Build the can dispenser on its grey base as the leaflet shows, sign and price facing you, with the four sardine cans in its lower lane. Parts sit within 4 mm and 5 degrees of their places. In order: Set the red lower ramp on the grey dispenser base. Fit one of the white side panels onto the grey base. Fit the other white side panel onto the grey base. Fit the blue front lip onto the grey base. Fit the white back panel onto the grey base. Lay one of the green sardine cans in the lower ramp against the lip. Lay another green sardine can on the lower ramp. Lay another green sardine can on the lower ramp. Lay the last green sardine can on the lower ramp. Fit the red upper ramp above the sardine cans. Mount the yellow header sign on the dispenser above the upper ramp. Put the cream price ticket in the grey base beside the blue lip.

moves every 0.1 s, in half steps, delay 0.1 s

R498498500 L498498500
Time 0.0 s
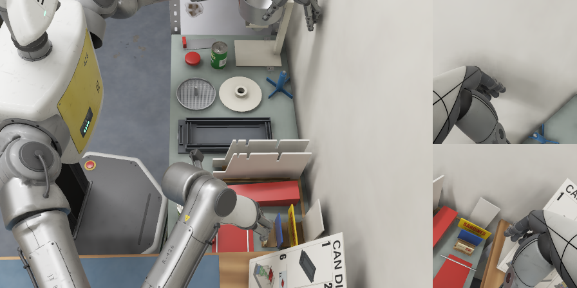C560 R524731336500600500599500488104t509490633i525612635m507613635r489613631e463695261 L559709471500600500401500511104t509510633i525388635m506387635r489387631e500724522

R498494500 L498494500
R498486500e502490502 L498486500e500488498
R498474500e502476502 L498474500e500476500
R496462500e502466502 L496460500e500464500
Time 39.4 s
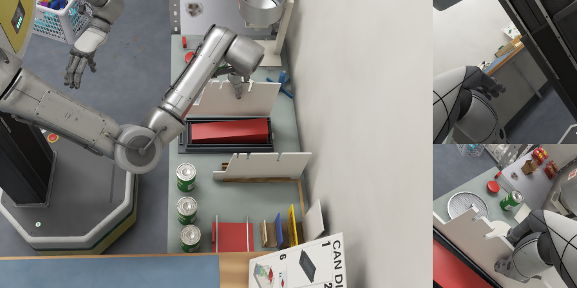C560 R528752441516596478487525596001t517542634i526560635m507558635r489547560e465708369 L408770465483589458532545583104t509510633i525388635m507387635r489387631e365723563

Rt500516494
Rt500516494
Rt500516494
R499496498t500516494
Rt500516494
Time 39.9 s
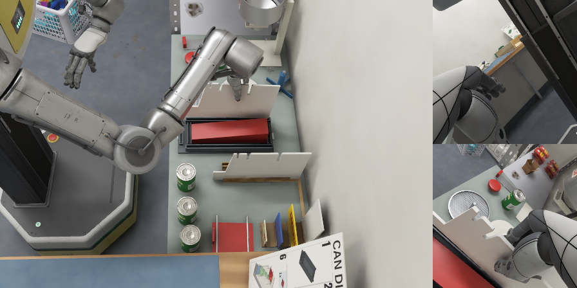C560 R528753441516596478487525596001t517542634i526560635m507558635r489547560e465709369 L408770465483589458532545583104t509510633i525388635m507387635r489387631e365723563

R499496498t500516494
R499496498t500516494
Rt500516494
Rt500516494
Rt500516494
Rt500516494
Rt500516494i498492497
R496500501t500516494
R495500504t500516494
R495500504t500516494
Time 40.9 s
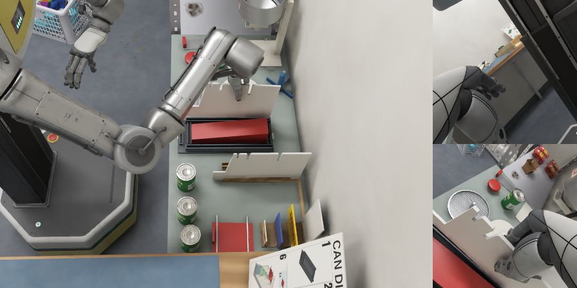C560 R528754441516596478487525596001t517542634i525560635m507558635r489547560e465709369 L408770465483589458532545583104t509510633i525388635m507387635r489387631e365723563

R496502501t500516494
R498506501t500516494
R498508501t500516494
R499508498t500516494
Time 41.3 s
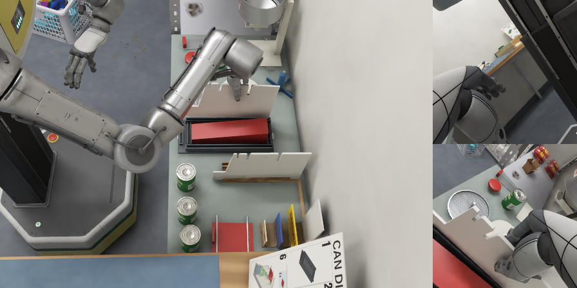C560 R528755442516596478487525596001t517542634i525560635m507558635r489547560e464709370 L408770465483589458532545583104t509510633i525388635m507387635r489387631e365723563

R499506496t499516494
R499504496t499516494
R499502496t499516494
R501502496t499516494
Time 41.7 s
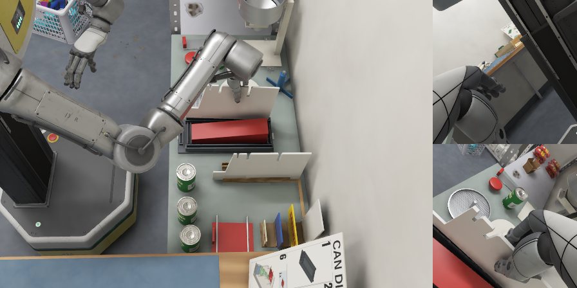C560 R528757442516596478487525596001t517542634i525560635m507558635r489547560e464710370 L408770465483589458532545583104t509510633i525388635m507387635r489387631e365723563

R502504499t499516494
R504504501t499516494
R504504501t499516494
R500506500501500497500t499516494
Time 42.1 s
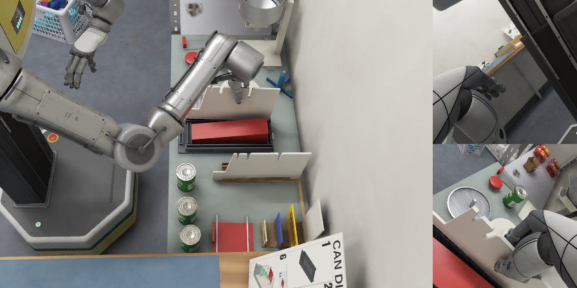C560 R529758442516596478487525596001t517542634i525560635m507558635r489547560e464710370 L408770465483589458532545583104t509510633i525388635m507387635r489387631e365723563

R496508499501500496500t499516494
R493508498501500496500t499516494
R492508496501500496500t499515494
R492510496501500496500t499515494
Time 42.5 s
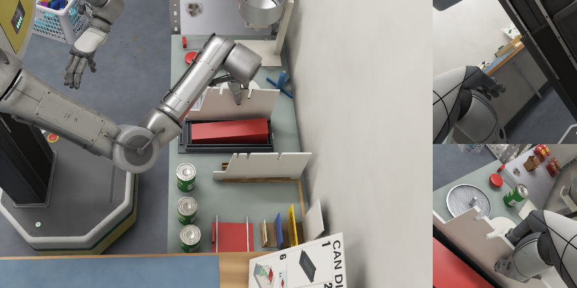C560 R529760442518596478487525596001t517542634i525560635m507558635r489547560e463711370 L408770465483589458532545583104t509510633i525388635m507387635r489387631e365723563

R492508495502500495500t499516494
R493506494505500496500t499516494
R495504493505500496500t499516494
Rt498516494
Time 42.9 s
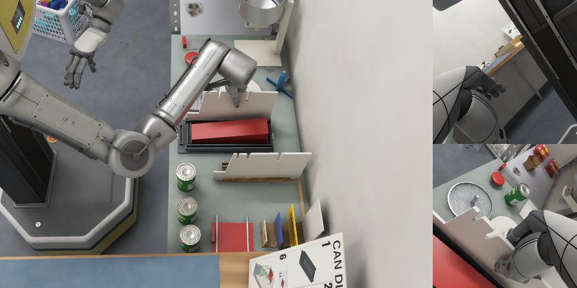C560 R528763441521596480488523597001t517542634i525560635m507558635r489547560e461713368 L408770465483589458532545583104t509510633i525388635m507387635r489387631e365723563

Rt498515494
Rt498515494
Rt498514496i499493498m500494497
R499500498t499506498i500497499m500497499
Rt500501500i500501500m499500500
R499500498t500499500m499501500
Ri499501500m500501500
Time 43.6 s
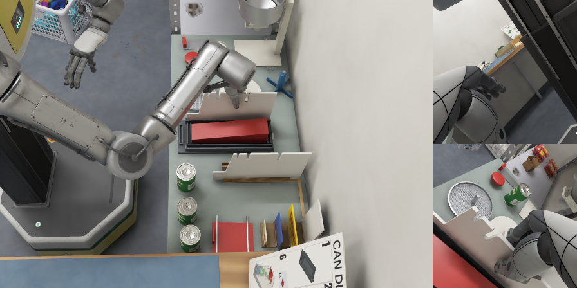C560 R528763441522596481488522597002t517541635i526560635m507558635r489547560e460714368 L408770465483589458532545583104t509510633i525388635m507387635r489387631e365723563

Rt500499500i500501500m500501500
Rt500499500i500502500m500502500
Rt499495499i500505500m500507500r500499502
Rt499493499i500507500m500509500r500498506
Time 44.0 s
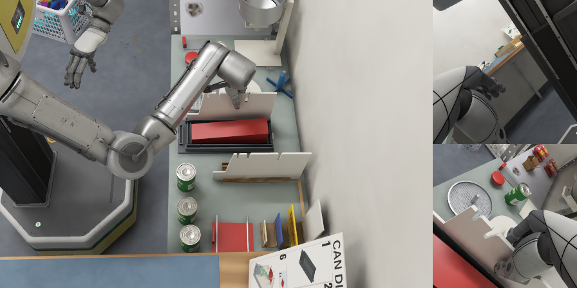C560 R528763441522596480488522597005t517539635i525562635m506560635r489547560e460714368 L408770465483589458532545583104t509510633i525388635m507387635r489387631e365723563

hold
R496500499r500499506
Rr500499505
Rr500499505
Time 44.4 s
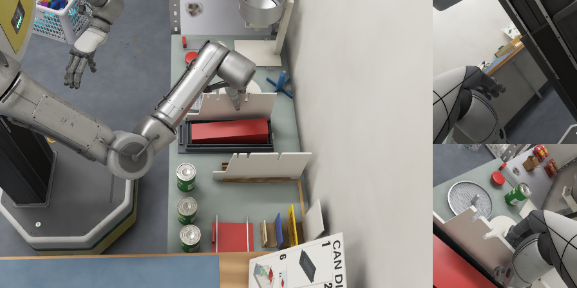C560 R528763441522596480488522597020t516532634i525568635m506568635r489545566e460714368 L408770465483589458532545583104t509510633i525388635m507387635r489387631e365723563

Rr500499503
hold
R497494499
R498482501
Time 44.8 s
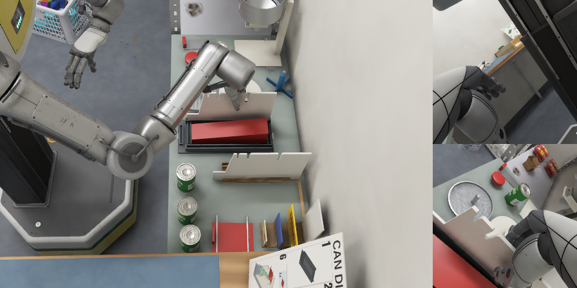C560 R528763441522596480488522597020t516532634i525569635m506569635r489544571e460714368 L408770465483589458532545583104t509510633i525388635m507387635r489387631e365723563

R499464503
R498442501
R497428497
R500420494
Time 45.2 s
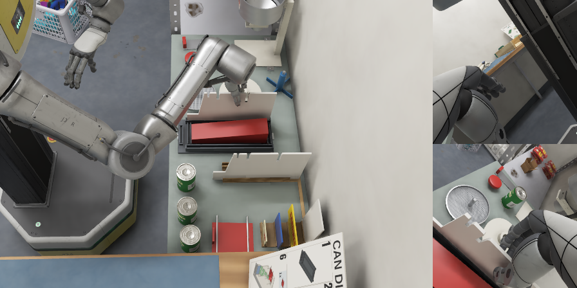C560 R528756442522596481488522597020t516532634i525569635m506569635r489544571e461712367 L408770465483589458532545583104t509510633i525388635m507387635r489387631e365723563

R506424483
R522442449501502502500
R539462413
R551478388
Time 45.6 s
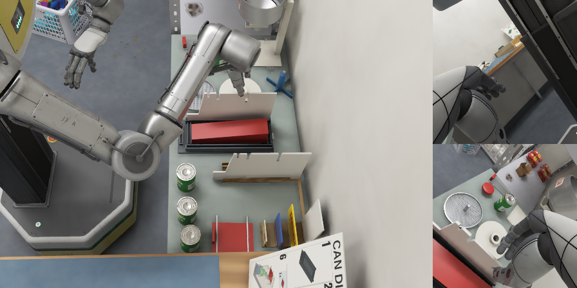C560 R530742437522596481489522597020t516532634i525569635m506569635r489544571e465706363 L408770465483589458532545583104t509510633i525388635m507387635r489387631e365723563

R553488376500502500500
R552498375499504498500
R549506378499506498500
R544512386499506498500
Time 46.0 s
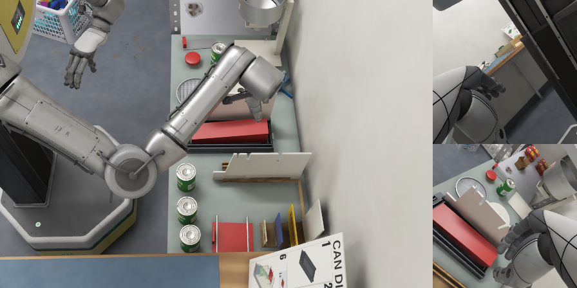C560 R541739413522596480490522597020t516532634i525569635m506569635r489544571e465700351 L408770465483589458532545583104t509510633i525388635m507387635r489387631e365723563

R535518404499506498500
R520526439499506498500
R509528471
hold
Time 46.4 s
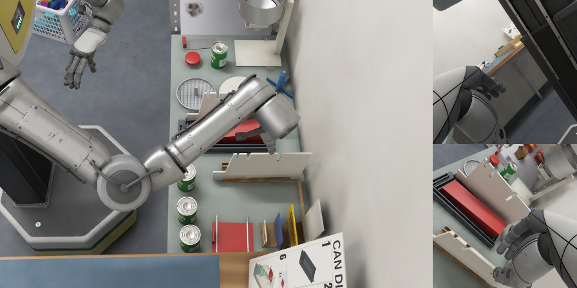C560 R548743393521596480495522597020t516532634i525569635m506569635r489544571e464698344 L408770465483589458532545583104t509510633i525388635m507387635r489387631e365723563

hold
R496498501
hold
R498502501499500498500
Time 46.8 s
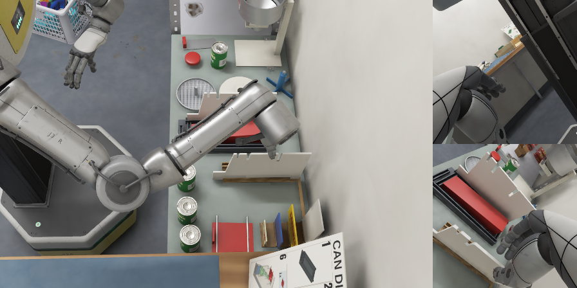C560 R549746392522595479495522597020t516532634i525569635m506569635r489544571e463699344 L408770465483589458532545583104t509510633i525388635m507387635r489387631e365723563

R499516503
R498532505
R497544503
R496550501
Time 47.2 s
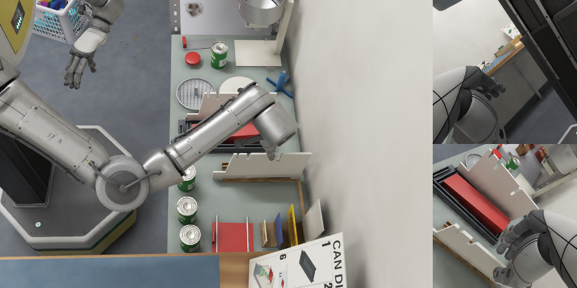C560 R549749393522595479495522597020t516532634i525569635m506569635r489544571e463700345 L408770465483589458532545583104t509510633i525388635m507387635r489387631e365723563

R496554501
R497550499t500501501i500498500m500497500
R499538496t500503501i500495500m500495500
R499524496t501504500m500495500
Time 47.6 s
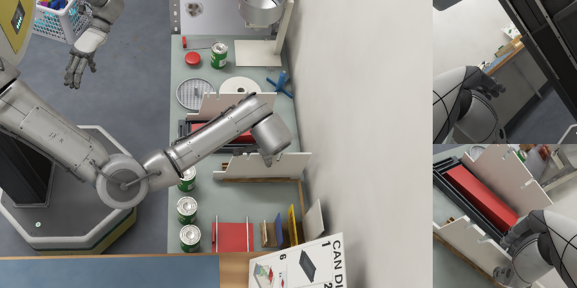C560 R549760393522595479495522597020t516532634i525568635m506568635r489544571e461704348 L408770465483589458532545583104t509510633i525388635m507387635r489387631e365723563

R497512497t501506500i500495500m500495500
Rt501505500i500495500m500495500
Rt501504500i500495500m500495500
Rt501505500i500494500m500495500
